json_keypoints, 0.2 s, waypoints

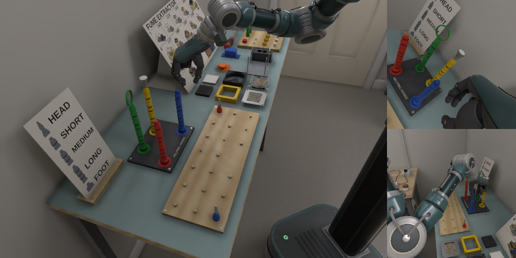R 417 -398 998, 1 -1 -100, 94 -33 1, 22, tips 15 28 124, 24 65 126, 6 66 125, -10 41 65, -22 39 58. Base. Camera 639 293 1487, -22 -69 -69, -93 36 -7
{"arm": {"points": [416.7, -397.2, 1117.9, 397.5, -391.2, 997.7, 437.2, -405.1, 998.0], "thumb": [15.0, 28.3, 124.4], "index": [23.5, 65.0, 125.6], "middle": [6.4, 65.7, 125.5], "ring": [-9.7, 40.9, 64.9], "little": [-21.8, 39.4, 58.5]}, "base": [0.0, 0.0, 0.000]}

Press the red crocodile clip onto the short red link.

{"arm": {"points": [373.7, -396.5, 1083.3, 354.0, -390.4, 963.2, 393.9, -404.4, 963.4], "thumb": [14.4, 28.2, 124.7], "index": [23.5, 65.0, 126.1], "middle": [6.2, 65.5, 126.0], "ring": [-9.7, 39.9, 65.9], "little": [-21.7, 39.4, 58.8]}, "base": [0.1, 0.0, 0.000]}
